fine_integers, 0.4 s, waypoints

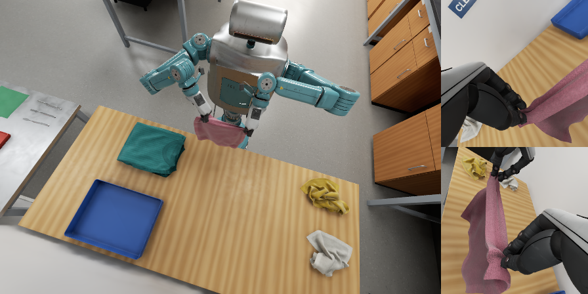R 411 -104 1200, 0 1 -100, 57 82 0, 0, tips 15 36 125, 21 50 125, 5 49 124. L 411 99 1198, 0 0 -100, -100 -8 0, 2, tips 11 -34 125, 21 -50 125, 5 -51 126. Base. Camera 797 39 1887, -37 -4 -93, -29 95 7
41093,-10358,119971,-9401,-29928,-60,0,1526,3583,12550,2062,4993,12540,458,4926,12435,41103,9851,119824,-23125,21252,15,157,1140,-3370,12507,2104,-4972,12546,457,-5081,12578,0,0,0

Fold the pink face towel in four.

40671,-10250,116587,-9423,-29925,-20,0,1705,5719,11775,1968,3842,12105,490,4650,12279,40685,10087,116496,-23103,21276,26,0,1715,-5439,11782,1973,-3748,12028,482,-4353,12213,10,-16,-1
